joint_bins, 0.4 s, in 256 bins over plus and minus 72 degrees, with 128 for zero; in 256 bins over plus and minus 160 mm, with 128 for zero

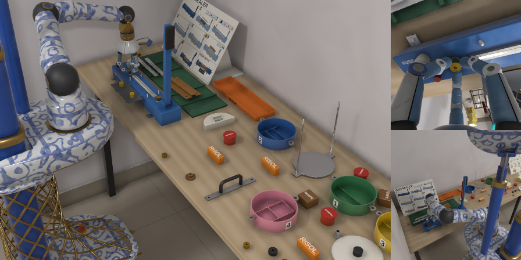R joints -85 71 -77 97 72 75 128, 445 310 72, 1 0 -100, -72 -70 -1, 16, tips 0 -17 147, 14 8 147, -13 10 147. Torso joints 531. Base. Camera -397 -1643 1245, 42 70 -58, 86 -51 0

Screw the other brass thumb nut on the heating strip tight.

130 122 134 128 122 123 64 40 128 125 127 131 130 128 126 129 127 128 128 128 128
